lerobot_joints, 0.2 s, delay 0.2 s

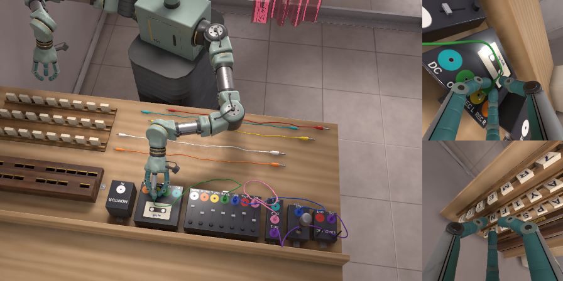R joints 121 57 -101 111 128 -111 46, 501 -327 188, 32 -9 -94, 72 67 18, 22, tips 0 -19 147, 17 9 146, -16 9 147. L joints 84 41 -83 93 69 -96 -74, 694 302 76, 68 28 -68, 63 26 73, 15, tips 0 21 147, 11 -5 146, -12 -5 146. Torso joints 228. Base. Camera 1126 744 1511, -44 -22 -87, -47 88 1
{"right_j1.pos": 121.0, "right_j2.pos": 57.2, "right_j3.pos": -101.2, "right_j4.pos": 110.6, "right_j5.pos": 128.4, "right_j6.pos": -110.7, "right_j7.pos": 46.1, "right_grip.pos": 15, "right_thumb_x.pos": 0.0, "right_thumb_y.pos": -18.9, "right_thumb_z.pos": 147.1, "right_index_x.pos": 16.7, "right_index_y.pos": 9.5, "right_index_z.pos": 146.5, "right_middle_x.pos": -16.4, "right_middle_y.pos": 9.4, "right_middle_z.pos": 146.5, "left_j1.pos": 83.9, "left_j2.pos": 41.1, "left_j3.pos": -82.6, "left_j4.pos": 92.8, "left_j5.pos": 69.4, "left_j6.pos": -96.3, "left_j7.pos": -74.5, "left_grip.pos": 11, "left_thumb_x.pos": 0.0, "left_thumb_y.pos": 21.4, "left_thumb_z.pos": 146.9, "left_index_x.pos": 11.4, "left_index_y.pos": -5.0, "left_index_z.pos": 145.6, "left_middle_x.pos": -11.7, "left_middle_y.pos": -5.5, "left_middle_z.pos": 146.0, "t1.pos": 228.0, "forward.pos": 0.0, "left.pos": 0.0, "turn_left.pos": 0.0}

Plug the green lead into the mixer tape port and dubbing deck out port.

{"right_j1.pos": 121.0, "right_j2.pos": 57.2, "right_j3.pos": -101.2, "right_j4.pos": 110.6, "right_j5.pos": 128.4, "right_j6.pos": -110.7, "right_j7.pos": 46.1, "right_grip.pos": 15, "right_thumb_x.pos": 0.0, "right_thumb_y.pos": -18.7, "right_thumb_z.pos": 147.1, "right_index_x.pos": 16.4, "right_index_y.pos": 9.3, "right_index_z.pos": 147.2, "right_middle_x.pos": -16.3, "right_middle_y.pos": 9.6, "right_middle_z.pos": 146.4, "left_j1.pos": 87.4, "left_j2.pos": 29.9, "left_j3.pos": -88.1, "left_j4.pos": 88.5, "left_j5.pos": 87.8, "left_j6.pos": -128.4, "left_j7.pos": -32.5, "left_grip.pos": 0, "left_thumb_x.pos": 0.0, "left_thumb_y.pos": 21.3, "left_thumb_z.pos": 146.1, "left_index_x.pos": 3.7, "left_index_y.pos": -4.3, "left_index_z.pos": 142.4, "left_middle_x.pos": -4.5, "left_middle_y.pos": -5.6, "left_middle_z.pos": 143.3, "t1.pos": 228.0, "forward.pos": 0.0, "left.pos": -0.2, "turn_left.pos": 0.0}
